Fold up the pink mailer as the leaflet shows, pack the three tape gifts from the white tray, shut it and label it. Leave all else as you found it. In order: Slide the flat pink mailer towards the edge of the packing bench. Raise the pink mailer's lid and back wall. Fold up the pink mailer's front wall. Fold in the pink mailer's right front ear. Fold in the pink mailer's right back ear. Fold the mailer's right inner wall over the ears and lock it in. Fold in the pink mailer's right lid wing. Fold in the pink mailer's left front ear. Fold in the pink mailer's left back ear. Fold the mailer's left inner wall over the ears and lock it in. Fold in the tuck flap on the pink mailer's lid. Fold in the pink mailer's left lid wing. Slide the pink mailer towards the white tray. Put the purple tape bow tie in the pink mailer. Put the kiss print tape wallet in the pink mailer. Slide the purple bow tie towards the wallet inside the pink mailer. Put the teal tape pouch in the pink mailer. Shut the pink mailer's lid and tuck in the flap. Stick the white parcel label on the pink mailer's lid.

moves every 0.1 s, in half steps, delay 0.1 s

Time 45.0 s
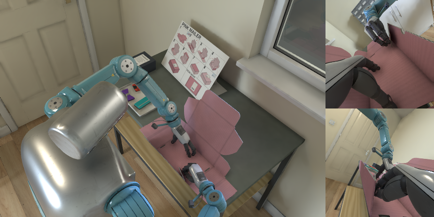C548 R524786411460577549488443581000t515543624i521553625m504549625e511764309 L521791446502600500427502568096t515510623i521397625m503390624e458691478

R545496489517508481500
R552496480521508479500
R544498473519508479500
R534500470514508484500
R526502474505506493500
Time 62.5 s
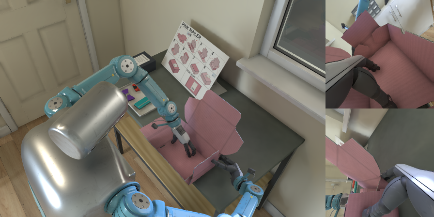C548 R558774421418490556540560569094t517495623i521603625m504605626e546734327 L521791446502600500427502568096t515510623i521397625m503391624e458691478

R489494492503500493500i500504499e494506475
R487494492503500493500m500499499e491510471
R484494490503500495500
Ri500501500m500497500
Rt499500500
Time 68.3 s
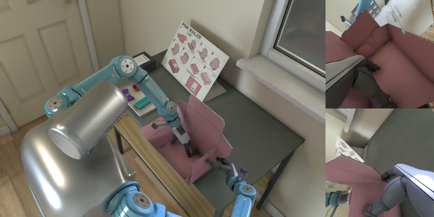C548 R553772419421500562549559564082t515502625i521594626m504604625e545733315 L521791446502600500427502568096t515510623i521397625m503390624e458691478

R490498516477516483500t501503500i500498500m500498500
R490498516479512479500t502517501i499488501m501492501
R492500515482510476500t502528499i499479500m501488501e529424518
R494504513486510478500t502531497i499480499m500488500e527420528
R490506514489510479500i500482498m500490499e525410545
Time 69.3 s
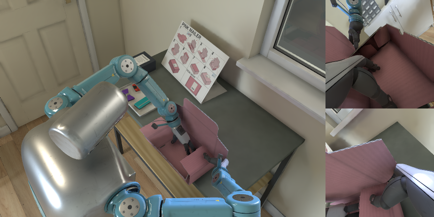C548 R550773425447535577581548534037t519526623i521572625m504584625e554695329 L521791446502600499427502568096t515510623i521398625m503391624e458691478

R494520503t495497500i500499500
R494518503497502496500t494497500i499500500m500501500
Rt493497500i500501500
hold
R494514503494498499500t493497501i500501500m500501500
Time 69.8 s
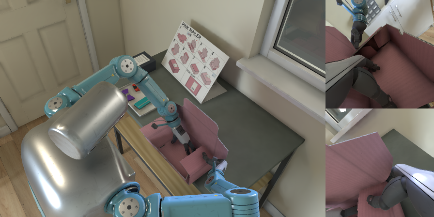C548 R550774425454535582585543530042t523522623i521573625m504584625e554695332 L521791446502600500427502568096t515510623i521398625m503391624e458691478

R494514503490498500500t492493501i500505500m500503500e500496510
R495516505486498498500t492485501i500513500m500506500e498492516
R495516505486500498500t491482500i500517500m500507500e497488523
R494516503486500498500t491483500i500514500e497488523
R494514501489498496500t490488499e498496516
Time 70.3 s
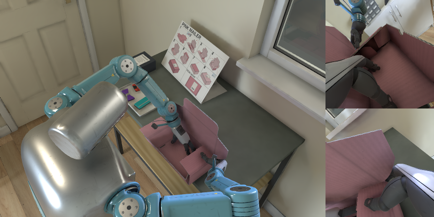C548 R550776425454540579585545527062t523510624i521585625m504589625e554693333 L521791446502600500427502568096t515510623i521398625m503391624e458691478

R496512501495498495500t489492499e499502508
R496512503499500494500t487496499e500508502
R496512503501500494500t486499499e502514498
R494512501t485501499e501516496
R494512501499498494500t484502499e501516496
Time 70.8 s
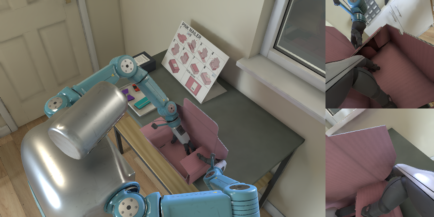C548 R549776425456543578586544525080t521497624i521592625m504592625e554694334 L521791446502600500427502568096t515510623i521398625m503391624e458691478

R494514501501498492500t483503500
R494516499t483504500
R494516499501498494500t482505499e501518492
R494518499501498492500t481505499e501522492
R494518499501498492500t480505498
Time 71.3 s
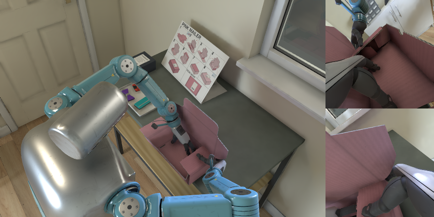C548 R549776425457542580588540526078t520499625i521592625m504592625e554697331 L521791446502600499427502568096t515510623i521398625m503391624e458691478

R494520499499498492500t479506498
R494522499498496490500t478506498
Rt477507498
R492524499497496490500t476508498
R492524499496496488500
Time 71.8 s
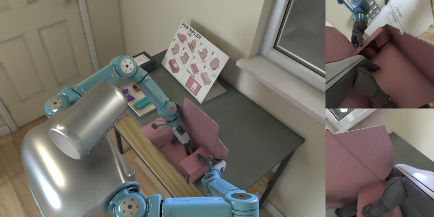C548 R549776425458542580589537527078t521499624i521592625m504592625e554698330 L521791446502600500427502568096t515510623i521398625m503391624e458691478

R492526499t474509497
R492528499495496491500t473509497
R492530499494496489500t472510497
R492530499494496489500t471510497
Rt471511497
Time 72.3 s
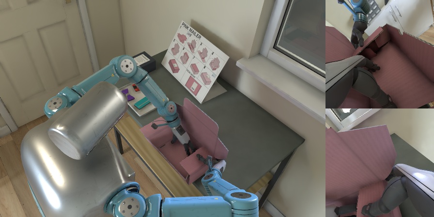C548 R549777425458544579590534528078t522499624i521592625m504592625e554698330 L521791446502600500427502568096t515510623i521398625m503391624e458691478

Rt469512496
hold
Rt468512496
Rt468513496
L492508503
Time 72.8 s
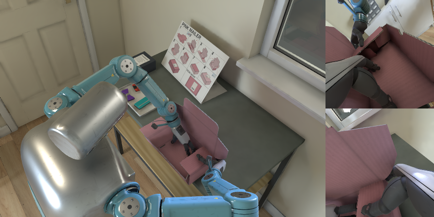C548 R549777425458544579590534528078t522499624i521592625m504592625e554698331 L521791446502600500427502568096t515510623i521398625m503391624e458691478

L492486501
Rt469514497 L487462494
L477444483t501501500
Rt469515497 L461436472
L448430464
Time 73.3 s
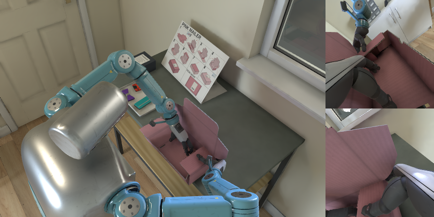C548 R549776425458544579589535528078t521499624i521592625m504592625e554698330 L517784445501600500427501569096t515509624i521397625m504396625e456683478

L442434454500500498500t500501500
Rt470516496 L441450446503500495500
L441472434507502493500
L440492424508502489500e502480488
L452508424508500489500e523502480
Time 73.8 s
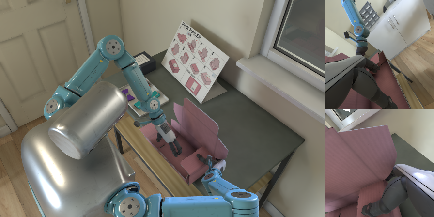C548 R549776425458544579589535529077t521500624i521592625m504592625e554698330 L502769431505600503427502569096t515510624i521397625m504396625e448667478

Rt470516496 L475520429507500491500e538526482
Rt470516497 L500534437e546554485
L518544445e547568491
Rt470517497 L528542461e537566490
L529530481e518550501
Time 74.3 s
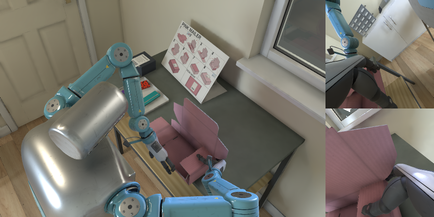C548 R549776425458544579589535528077t521500624i521592625m504592625e554698330 L497775413512599508428503569096t515510624i521397625m504396625e458675473

L524518498e503532510
Rt470517496 L519508507500500498500e499516506
L516504510e497508507
R492530499496498488500t470518496 L514502510e494508511
L514502512e495506507
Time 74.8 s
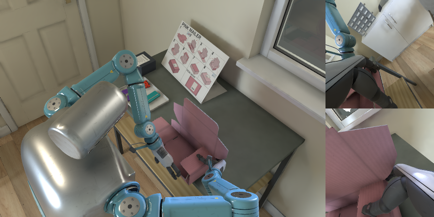C548 R549776425458544579589535529077t521500624i521592625m504592625e554698330 L503779411512599508428503569096t515510624i521397625m504396625e460683474

L516502514e495504507
L517502516m497499500e495504507
L519502517m497499500e497504505
L519502517m496498500e497502505
hold
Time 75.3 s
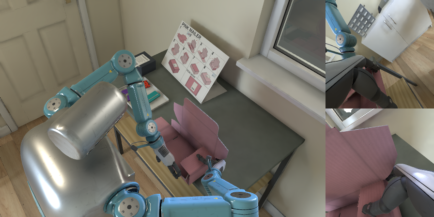C548 R549776425458544579590534529076t521501624i521592625m504592625e554698330 L504779412513599507429504571096t515510624i521397625m509397625e459684476

Lm493498500
Lm492498500
Lm491498500
hold
Lm491498500
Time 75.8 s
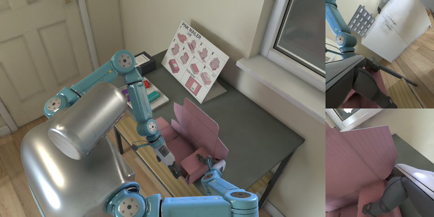C548 R549776425458545579590534529075t521502624i521592625m504592625e554698331 L505779412513599507430504571096t515510624i522397625m509397625e458685476

Rt470515496 Lm491499500
R496532499495498493500t470514496 Lm490499500
R496530499495498495500 Lm490499500
R496528499495500497500 Lm489499499
R496526499496500499500t470513496 Lm489500499
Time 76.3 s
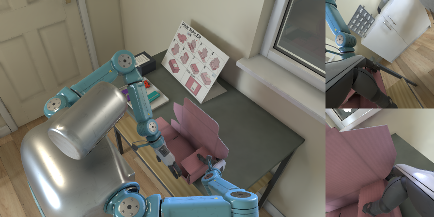C548 R549776425458544579589535529073t521504625i521592625m504592625e554698331 L505779412513599507430504571096t515510624i521397625m506395626e459684476

R495524497498498498500 Lm489501499
R497522496498498498500t471510496 Lm490501500
R502514498498500498500 Lm493502500
R502502498500500500500t488502497 Lm497503500
R500500500500500502500t495498499 Lm498502500
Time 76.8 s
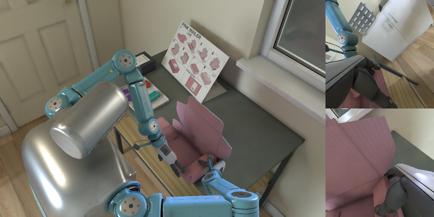C548 R549778425457543579588538527064t496514622i521592625m505593625e554699331 L506779414512599508428504570096t515510624i521397625m496395625e459684476

R502500500499500504500t499495500m499498501 L502502502m500502500
R502500500499500506500t504493501m500497501 Lm501501501
R502498500501500506500t506492501 Lm502500501
R502498500501502504500t507492501m500496500 Lm502500501
R500496502501502504500t507493501 Lm502500500
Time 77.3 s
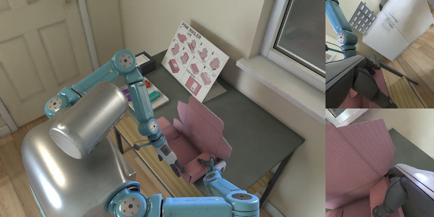C548 R549777425455541579587542527071t500507623i521592625m504593626e554699329 L506779414512599508428504569096t515510624i521397625m498397625e459684476

R500496502501502506500t507495500 Lm502499500
R502496502499500506500t508497500 Lm502499500
R502498500499500504500t509498500 Lm502499500
R500498500500500502500t509499501m500497499 Lm503499500
Rt507501501 Lm503499500
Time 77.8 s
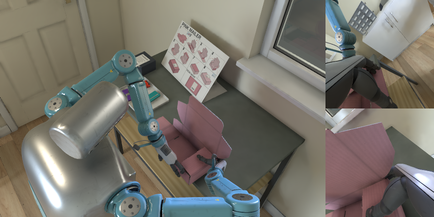C548 R549776425454539580585546526078t513499624i521592625m504592626e554698329 L506779414512599508428504569096t515510624i521397625m502397626e459684476

Lm504498499
Rt502502501m500499500
Rt500502500
Rt499503500
Rm501500500
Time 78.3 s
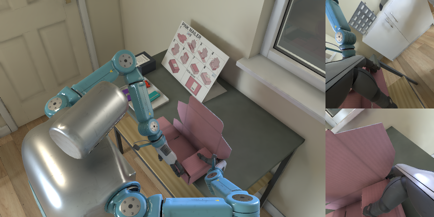C548 R549776425454539580585546526076t518500624i521592625m504591625e554698328 L506779414512599508428503569096t515510624i521397625m506396625e459684476

Rt498503500 Lm499500500
hold
Rt497502500 Lm498500500
Rm499499500
Lm498500501
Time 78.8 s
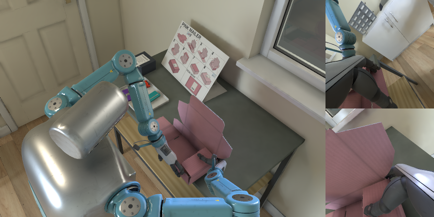C548 R549776425454539580585546526075t516502624i521592625m505592625e554698328 L506779414512599508428503569096t515510624i521397625m505396625e459684476

Rt498502500
Lm499501501
L506500499500506500500m499501500
L512500496502512502500
R500502498 L513500494502514502500e510492486
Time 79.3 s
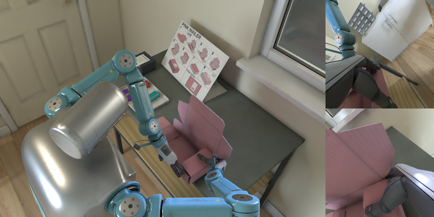C548 R549776425454539580585546526075t515502624i521592625m504592625e554698328 L507779414512599508430503571096t515510624i521397625m504397626e459684476

L515498492502514500500
L515498492500514500500
L515500494502514500500
Rm500500501 L515500494502514500500
Rt499501501 L513500494502516500500
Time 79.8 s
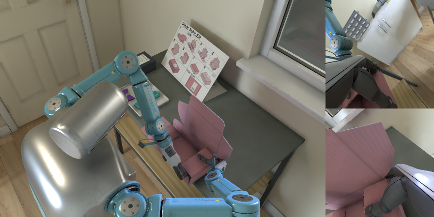C548 R549776425454539580585546526075t515502624i521592625m504592625e554698328 L511779412513599508440502580096t515510624i521397625m504397626e462681471

L515498490502514500500m500499499
Rm500499500 L518498485502512500500
Rt499499500i500499500m500500499 L524500474500508502500m500499499
Rt500503500i500496500m500499499 L529502465500504502500m500499500
Rt500507500i500494501m500498500 L525502468502500500500
